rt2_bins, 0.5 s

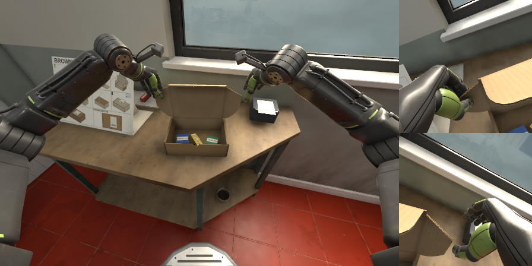R 608 -182 190, 29 16 -94, 93 -27 24, 56, tips 15 11 124, 21 82 126, 4 82 126, -12 83 121, -27 85 109. L 612 151 182, 8 -26 -96, -100 -7 -7, 0, tips 16 -38 123, 21 -49 124, 5 -49 124, -12 -47 122, -27 -49 109. Base. Head 0 44. Camera 105 0 457, 72 0 -69, 0 -100 0

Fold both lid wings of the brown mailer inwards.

0 151 133 127 99 69 160 107 128 128 128 128 128 128 128 128 128 128 128 128 128 128 128 128 128 128 128 128 128 255 128 128 128 128 128 128 127 123 131 127 126 129 128 128 128 128 128 128 128 128
